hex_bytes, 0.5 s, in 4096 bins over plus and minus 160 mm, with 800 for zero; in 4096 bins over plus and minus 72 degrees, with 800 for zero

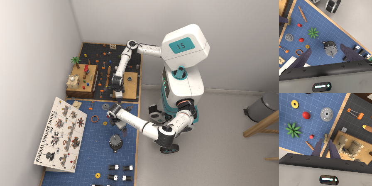R -109 1250 705, 0 100 0, -19 0 98, 29. L -94 1146 433, 0 100 0, 66 0 -76, 128. Base. Camera 1314, 4 85 53, 100 -4 0

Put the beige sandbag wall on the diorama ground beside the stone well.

7FC7FD887800800800C6A800800800800800800000800800800
